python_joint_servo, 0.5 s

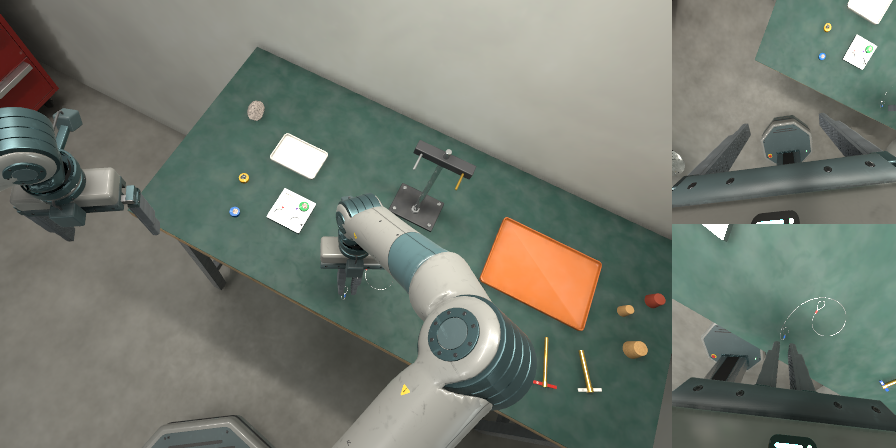R joints -51 134 16 96 -53 62 23, 521 -469 60, -25 3 -97, -10 -99 0, 16. L joints 109 7 -88 79 -72 98 -106, 603 -55 291, 0 0 -100, 0 -100 0, 128. Torso joints 691. Camera 301 -355 1002, 37 -10 -92, -11 -99 7
right.servo_j([-0.887, 2.333, 0.285, 1.678, -0.930, 1.078, 0.394])
right.gripper.move(0.016)
left.servo_j([1.900, 0.119, -1.528, 1.382, -1.264, 1.708, -1.849])
left.gripper.move(0.128)
torso.move(0.691)

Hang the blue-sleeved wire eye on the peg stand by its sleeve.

right.servo_j([-0.784, 2.331, 0.283, 1.683, -0.900, 1.174, 0.384])
left.servo_j([1.893, 0.122, -1.533, 1.390, -1.270, 1.701, -1.847])
torso.move(0.640)
